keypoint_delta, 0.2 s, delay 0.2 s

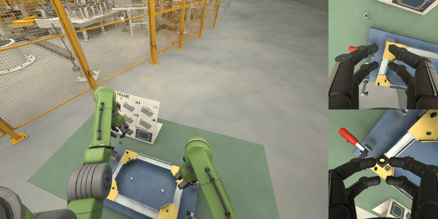R 106 636 206, 1 100 1, -90 1 -44, 18, tips 18 -18 130, 18 16 131, -18 11 129, -18 -13 129. L -243 597 424, 0 100 -1, 99 0 -11, 17, tips 18 17 146, 18 -17 146, -18 -16 146, -18 17 146. Base. Camera 1673, 0 70 71, 100 0 0

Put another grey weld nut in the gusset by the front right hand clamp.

R422548438483500490509499503t500502499i500496499m500500500r500500500 L500500500t500501500i500499500m500499500r500500500 B500500500
